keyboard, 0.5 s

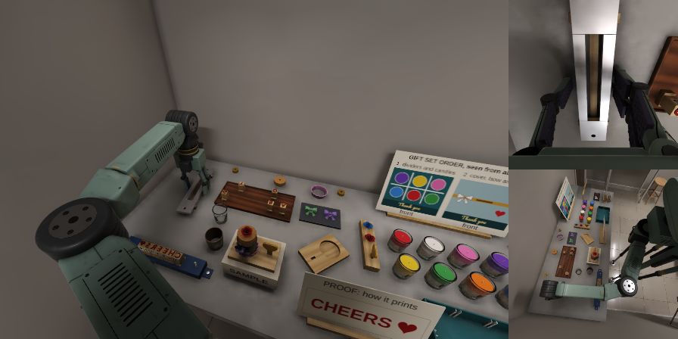R -206 515 552, 0 100 0, 98 0 -19, 60. Base. Camera 540, 0 62 78, 100 0 0

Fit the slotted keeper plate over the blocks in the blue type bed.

> x17
